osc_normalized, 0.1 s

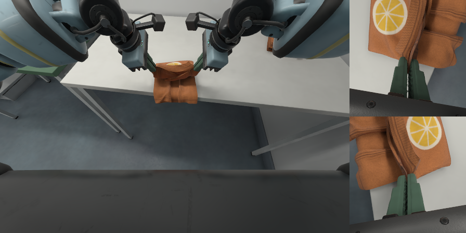R 573 -80 896, 36 28 -89, 93 -1 37, 2. L 575 80 894, 35 -27 -90, -93 1 -36, 4. Base. Head 0 60. Camera 219 0 1166, 49 0 -87, 0 -100 0

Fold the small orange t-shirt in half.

[0.000, 0.000, 0.000, 0.000, 0.000, 0.000, 0.96, 0.000, 0.000, 0.000, 0.000, 0.000, 0.000, 0.94, 0.000, 0.000, 0.000, 0.000, 0.000]
